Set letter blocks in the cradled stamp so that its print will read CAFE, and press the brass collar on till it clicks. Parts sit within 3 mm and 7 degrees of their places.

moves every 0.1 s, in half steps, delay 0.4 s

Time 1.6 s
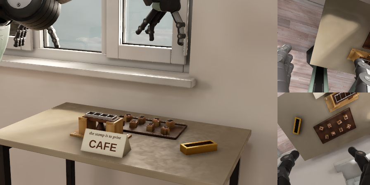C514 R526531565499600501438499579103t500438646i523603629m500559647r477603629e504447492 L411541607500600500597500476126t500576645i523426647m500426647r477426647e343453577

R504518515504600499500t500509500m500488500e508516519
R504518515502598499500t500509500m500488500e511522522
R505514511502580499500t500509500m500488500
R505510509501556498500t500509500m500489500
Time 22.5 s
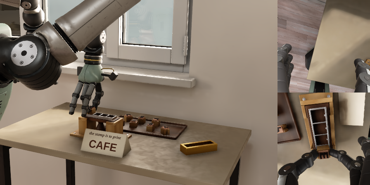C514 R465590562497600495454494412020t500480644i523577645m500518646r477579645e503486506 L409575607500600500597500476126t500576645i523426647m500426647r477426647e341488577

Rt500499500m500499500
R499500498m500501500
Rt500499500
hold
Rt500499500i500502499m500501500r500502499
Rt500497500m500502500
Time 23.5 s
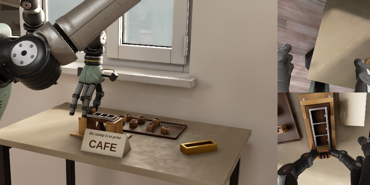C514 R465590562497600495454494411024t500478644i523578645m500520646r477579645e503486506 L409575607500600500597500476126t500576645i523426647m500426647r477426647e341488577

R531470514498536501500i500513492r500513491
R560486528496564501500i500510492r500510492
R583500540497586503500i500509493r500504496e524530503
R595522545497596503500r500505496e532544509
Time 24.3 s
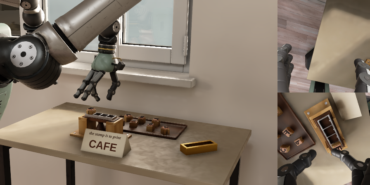C514 R478581568493600495420491441030t500475644i523598633m500523646r477594636e505487502 L409575607500600500597500476126t500576645i523426647m500426647r477426647e341488577

R531536514502536499500r500504496
R514518506502518499500r500504497
Rr500504496
Rr500504496
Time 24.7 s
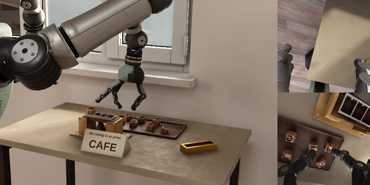C514 R497593577488599500401488504030t500475644i523602629m500523646r477598634e511498505 L409575607500600500597500476126t500576645i523426647m500426647r477426647e341488577

Rr500502498
hold
hold
R498514501500502500500t500502500m500498500
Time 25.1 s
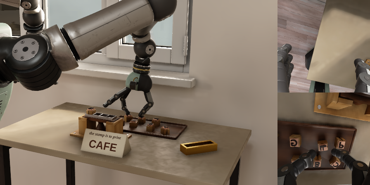C514 R501598579487599502403487521030t500475644i523603629m500523646r477601631e513501506 L409575607500600500597500476126t500576645i523426647m500426647r477426647e340488577

R498532501t500504500m500496500
R498540501
R498534499t500504501m500496501
R498518499t500504501m500496501
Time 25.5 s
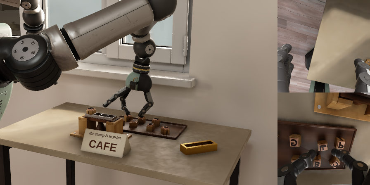C514 R501598579488599503403487520030t500475644i523603629m500523646r477603629e513501506 L409575607500600500597500476126t500576645i523426647m500426647r477426647e340488577

Rt500502500i500499501m500496499r500499501
Rt500508497i500496503m500486494r500495504
R498494499t500513494i500494505m500478490r500494505
R497478497t500515493i500494505m500478490r500494505
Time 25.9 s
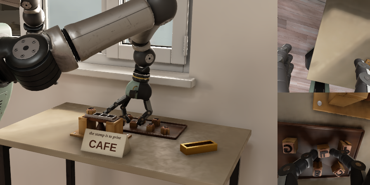C514 R501606580487599502403487521024t500479645i523603629m500520647r477603629e514504508 L409575608500600500597500476126t500576645i523426647m500426647r477426647e341488577

R493454496500494500500t500516493i500494505m500477490r500494505
R480426487502478499500t500516494i500494505r500494505
R467408478501460498500i500493505r500493505e485458484
R451408467499440498500i500493504r500493504
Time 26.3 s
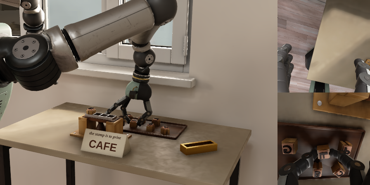C514 R501606580488599503403487521020t500480645i523599632m500518646r477598632e514504508 L409575607500600500597500476126t500576645i523426647m500426647r477426647e340488577

R436422460498422501500i500493504r500493504
R426452455498410501500i500493504r500493504
R421480450500404500500i500493504r500493504
R421494450500404500500i500493504r500493504
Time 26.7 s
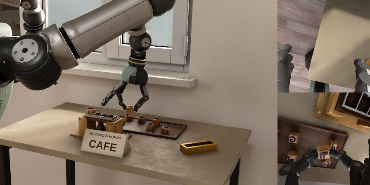C514 R496590577488599501401488500020t500480644i523591638m500518646r477591638e512498504 L409575607500600500597500476126t500576645i523426647m500426647r477426647e340487577

R428500454500414500500i500494503e479480508
R444504464500434500500e486488510
R464506477500458500500
R482504489500478500500
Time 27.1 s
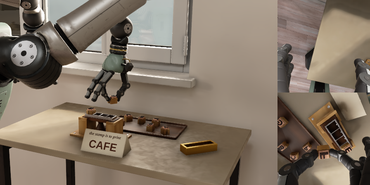C514 R481581566490599493423488438020t500480644i523583643m500518646r477583643e507488501 L409575607500600500597500476126t500576645i523426647m500426647r477426647e341488577

R494502495499494502500
hold
hold
R498510499
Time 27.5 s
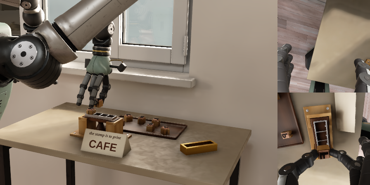C514 R471583560495599489457488411020t500480644i523579645m500518646r477579645e503484502 L409575607500600500597500476126t500576645i523426647m500426647r477426647e341488577

R497522497
R497526497
R499520498502498499500
R499518498
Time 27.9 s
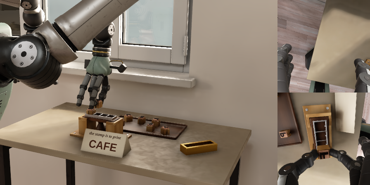C514 R471583560494599489458487410020t500480644i523578645m500518646r477579645e503484502 L409575607500600500597500476126t500576645i523426647m500426647r477426647e341488577

R498514499
R498506499
R498500499
hold
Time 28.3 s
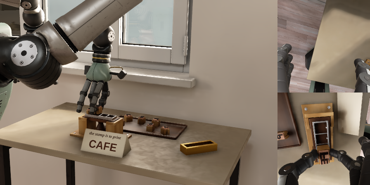C514 R471589560494599489458488410020t500480644i523578645m500518646r477579645e504486504 L409575607500600500597500476126t500576645i523426647m500426647r477426647e341488577

hold
R498498499t500508497m500488496
R498500499t500499500m500499500
Rm500501500
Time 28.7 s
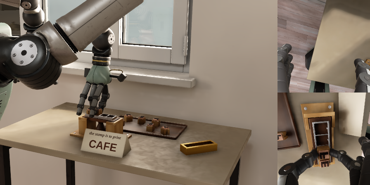C514 R471590560494599489458488410020t500480644i523578645m500518646r477579645e505487505 L409575607500600500597500476126t500576645i523426647m500426647r477426647e341488577

hold
Rt500499500
Rm500500499
Rt500495500m500504500
R498494499m500505500
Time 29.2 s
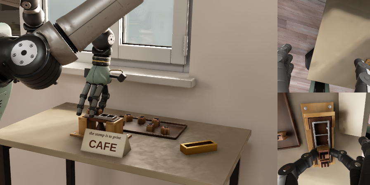C514 R471590560494599489458488410023t500479644i523578645m500520646r477579645e505487505 L409575607500600500597500476126t500576645i523426647m500426647r477426647e341488577

R498472499i500502499m500504500r500502499
R502452499i500512493m500502500r500512493
R516456499499492498500i500514492m500501500r500517490
R539470499499482498500i500514492r500517489
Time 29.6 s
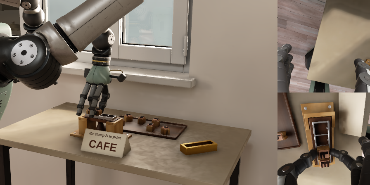C514 R471590560494599489458488410028t500476645i523578645m500522646r477579645e505487505 L409575607500600500597500476126t500576645i523426647m500426647r477426647e341488577

R572486504502468499500i500511492r500511492
R602496506504456499500t500499500i500510492r500506495
R614506504504450499500i500508494r500504496e511510486
R616516504506448498500r500503497
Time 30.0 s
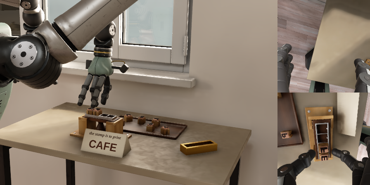C514 R474583560495599489462488408033t500474645i523589639m500524646r477592638e503484502 L409575607500600500597500476126t500576645i523426647m500426647r477426647e341488577

R614530504506450498500r500504496
R609542503503452497500r500504496
R603552503503454497500
R593552504504458499500
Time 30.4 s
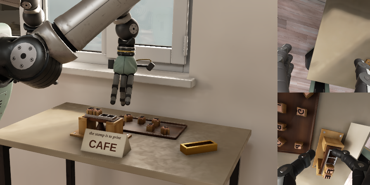C514 R496583561498599490494490401034t500473645i523601630m500525646r477599633e505484497 L409575607500600500597500476126t500576645i523426647m500426647r477426647e341488577

R571544502504468499500
R546530499504480499500
R520514498501490498500r500504496
hold
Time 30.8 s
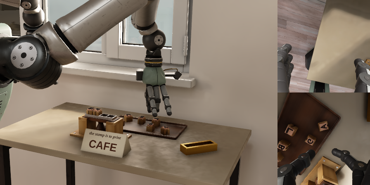C514 R519592562501600492528492404034t500473645i523602629m500525646r477598633e507488498 L409575608500600500597500476126t500576645i523426647m500426647r477426647e341488577

hold
hold
R499514502502502499500t500501500m500500501
R497530503500504500500t500504500m500496500
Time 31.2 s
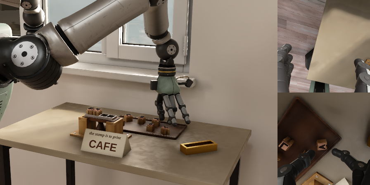C514 R528598562502600494541493409034t500473645i523602629m500525646r477598633e509492500 L409575607500600500597500476126t500576645i523426647m500426647r477426647e340488577

R496536501500504500500m500496500r500505496
R498530501t500504500m500495500
R498518499t500504500m500496500
Rt500504500m500496500
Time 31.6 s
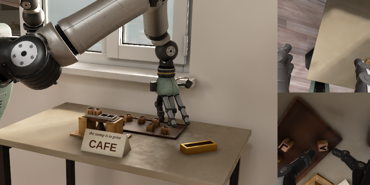C514 R528600563502600494540494409034t500473645i523602629m500525647r477598633e509492501 L409575607500600500597500476126t500576645i523426647m500426647r477426647e340488577

Rt500504500m500496500
Rt500502500m500496499
Rt500507497i500498502m500487495r500499501
R498494499t500513495i500495505m500478491r500495504
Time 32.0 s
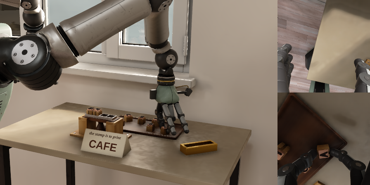C514 R528606563502600494539494408024t500478645i523602629m500520647r477601630e511495503 L409575607500600500597500476126t500576645i523426647m500426647r477426647e340488577

R493476498500502500500t500515494i500493506m500477490r500492506
R482452497500508500500t500515494i500493505m500477490r500493506
R452436493500522500500i500494505r500494505
R422426489500534500500i500493505r500493504
R404426486500542500500i500493504e492476473
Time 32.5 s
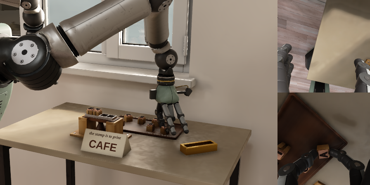C514 R528606563502600494539494408020t500479644i523601631m500518646r477600631e511495503 L409575607500600500597500476126t500576645i523426647m500426647r477426647e340488577

R398430486498548501500e491480478
R391446484499552502500i500495503r500502499
R385462486499554502500i500493504
R385480486498554501500
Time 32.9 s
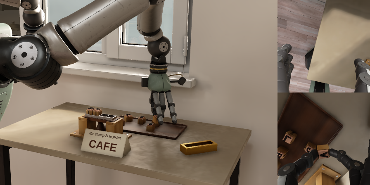C514 R519594562502600494524494403020t500480644i523593637m500517646r477592638e509490497 L409575607500600500597500476126t500576645i523426647m500426647r477426647e340488577

R387494485498552501500
R411504488499540502500
R441508492499526502500
R472506496
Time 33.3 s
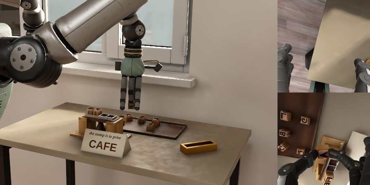C514 R496582559499600495487494401020t500480644i523585642m500517646r477586642e507486492 L409575607500600500597500476126t500576645i523426647m500426647r477426647e341488577

hold
R498500499501500502500
hold
R498500499
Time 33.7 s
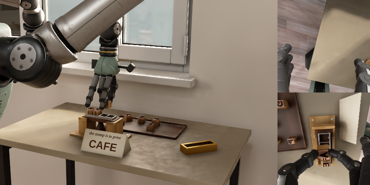C514 R478582557498600494458494409020t500480644i523581644m500517646r477589640e506485495 L409575607500600500597500476126t500576645i523426647m500426647r477426647e341488577

R497510497500502500500
R494520495
R497524497
R498522499
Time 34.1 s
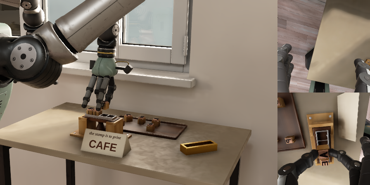C514 R477583557497600494457494410020t500480644i523581644m500517646r477589640e506485495 L409575607500600500597500476126t500576645i523426647m500426647r477426647e341488577

R498520499
R498514499
R498506499
hold
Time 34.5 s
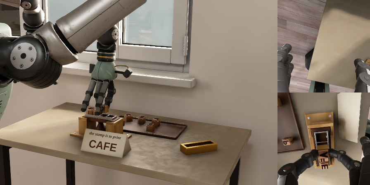C514 R476587557497600494457493410020t500480644i523581644m500517646r477589640e507487496 L409575607500600500597500476126t500576645i523426647m500426647r477426647e341488577

hold
R498500499t500511496i500499500m500483493
Rt500504499m500494498
Rt500499500i500501500m500501500
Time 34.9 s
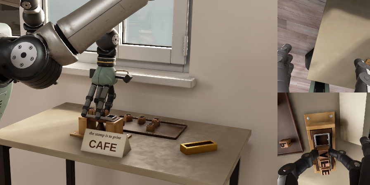C514 R476590557497600494457493410020t500480644i523581644m500517646r477589640e508488498 L409575607500600500597500476126t500576645i523426647m500426647r477426647e341488577

Ri500501500
Rt500499500
Rt500499500m500500499
Rt500497500m500502500
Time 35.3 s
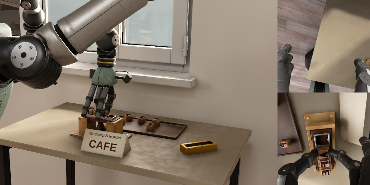C514 R476590557497600494457493410020t500480644i523580644m500518646r477589640e508488498 L409575607500600500597500476126t500576645i523426647m500426647r477426647e341488577

R498494499t500495500m500504500
R498472499
R498452499499498498500t500498500i500510494m500504500r500506496
R502456506499484498500t500499500i500512492r500509493
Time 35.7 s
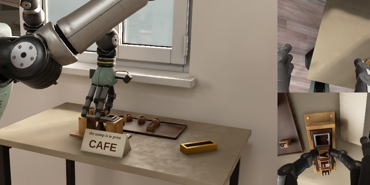C514 R476590557497600494457493410024t500478644i523581644m500520646r477589640e508488498 L409575607500600500597500476126t500576645i523426647m500426647r477426647e341488577

R508472519500466500500i500513492r500507495
R516486535500440500500i500512491e481486528
R522492546502418499500i500510492r500504497e485496542
R523496552502406499500i500505496r500504496e487500548
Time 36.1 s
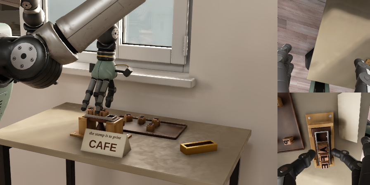C514 R476584557497600494459494409032t500474644i523585642m500524646r477591639e506486496 L409575607500600500597500476126t500576645i523426647m500426647r477426647e341488577

R524498553502400499500r500504496e487506550
R524504553502400499500r500504497e487510548
R524510553502400499500i500504497r500508493e493518548
R524518553502400499500e497522547
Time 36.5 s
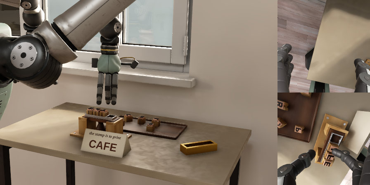C514 R480581565500600494506494400033t500474644i523597634m500525646r477596635e503483501 L409575608500600500597500476126t500576645i523426647m500426647r477426647e341488577

R526528553502400499500r500504496e499526546
R526536553502398499500r500502498e501534546
R524540553502398499500r500502498e500534542
R523538550502404499500e493524540
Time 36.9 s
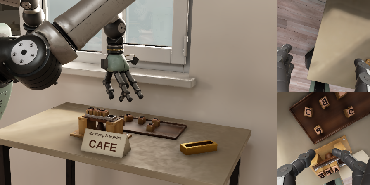C514 R486583577504600495572494431033t500474644i523601631m500525646r477600632e501485510 L409575607500600500597500476126t500576645i523426647m500426647r477426647e341488577

R522536546502412499500
R516530535502432499500
R510522520502456499500
R503510510502478499500
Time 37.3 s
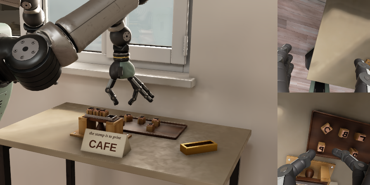C514 R492592589506600499600494499033t500474644i523602629m500525646r477600631e500491519 L409575607500600500597500476126t500576645i523426647m500426647r477426647e341488577

R501502502
hold
hold
R498514501502502499500t500501500m500499500r500502498
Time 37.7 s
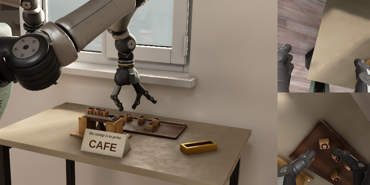C514 R496598596505600502590494542033t500474644i523602629m500525646r477601631e498493526 L409575608500600500597500476126t500576645i523426647m500426647r477426647e341487577

R499530502502504499500t500504500m500496500
R500536500
R498530499t500504501m500496501
R498518499500500500500t500504501m500496501
Rt500504500m500496500
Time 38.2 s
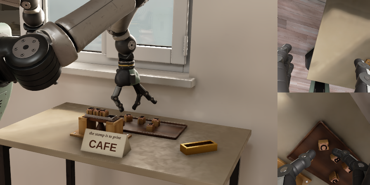C514 R496599597506600503590494543033t500474644i523602629m500525646r477601631e498494526 L409575607500600500597500476126t500576645i523426647m500426647r477426647e341487577

Rt500502499r500502498
Rt500507497i500497503m500488495r500500499
Rt500513495i500494505m500479491r500497502
R497494497t500516494i500494505m500476489r500495504
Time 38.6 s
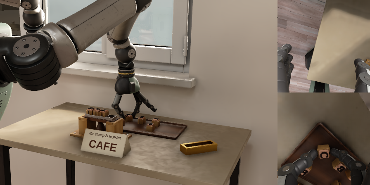C514 R496606597506600502591494542025t500478645i523602629m500521647r477600631e499497528 L409575607500600500597500476126t500576645i523426647m500426647r477426647e341488577

R496476495500506500500i500494505m500478490r500495504
R495456489500518500500i500494505m500478491r500496503e502488487
R489442470500548500500i500494505e509486474
R481438449500580500500i500494504r500498501e514484463
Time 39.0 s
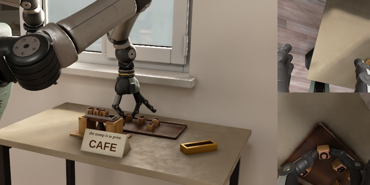C514 R496606597506600502591494542021t500480644i523600631m500518646r477597634e499497528 L409575607500600500597500476126t500576645i523426647m500426647r477426647e341488577

R478440440498596501500e517486460
R480442437498602501500i500497502r500499501e517490460
R478448438498602501500i500496503r500496502e516494462
R477454436498604501500e509488460
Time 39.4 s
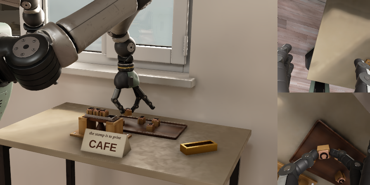C514 R495599594506600502597494525020t500480644i523593637m500518646r477591639e500495524 L409575608500600500597500476126t500576645i523426647m500426647r477426647e341487577

R478466438498604501500i500498501r500497502e505480459
R480476437496602501500i500501499r500496502e503480460
R477488436496604501500e502480458
R477496436498604501500r500498501e507490454
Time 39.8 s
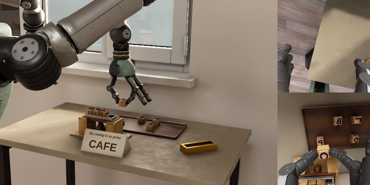C514 R491587581505600498588494454020t500480644i523589640m500518646r477589640e505492513 L409575607500600500597500476126t500576645i523426647m500426647r477426647e341488577

R478500440498600501500r500498501e509496454
R481502443498592501500e514504456
R485504456498572501500e509504468
R490506472498546501500e501498481
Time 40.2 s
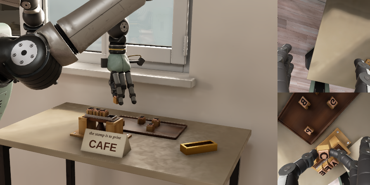C514 R486581568501600494532494405020t500480644i523584643m500518646r477583643e506488503 L409575607500600500597500476126t500576645i523426647m500426647r477426647e341488577

R494504485498522501500e496494495
hold
hold
R498498499500500500500
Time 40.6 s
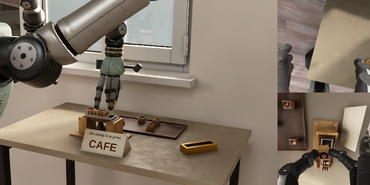C514 R483582556497600495467494406020t500480644i523584643m500518646r477582644e509488492 L409575607500600500597500476126t500576645i523426647m500426647r477426647e341488577

hold
R498500499
R497510497499502498500
R497522497499504498500
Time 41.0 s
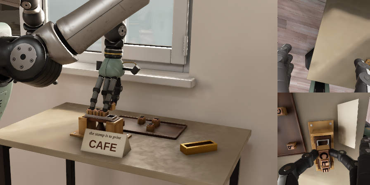C514 R482583554497600494458493410020t500480644i523584643m500518646r477581644e509487491 L409575607500600500597500476126t500576645i523426647m500426647r477426647e341488577

R497524497502504499500
R499522498
R499518498
R498514499
R498506499
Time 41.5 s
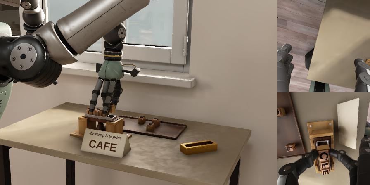C514 R482586554497600494456493410020t500480644i523584643m500518646r477581644e509488492 L409575607500600500597500476126t500576645i523426647m500426647r477426647e341488577

hold
hold
Rm500483493r500499500
R498498499t500505500m500488497r500498501
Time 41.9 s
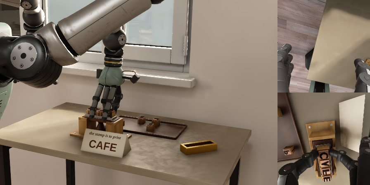C514 R482590554497600495455494411020t500480644i523584643m500518646r477581644e510490493 L409575607500600500597500476126t500576645i523426647m500426647r477426647e341488577

Rt500484506i500499500m500508503r500496501
Rt500460505i500494502m500540505r500495502
Rt500453502i500496501m500545503r500495502
Rt500457496m500538499
Ri500501499m500522496
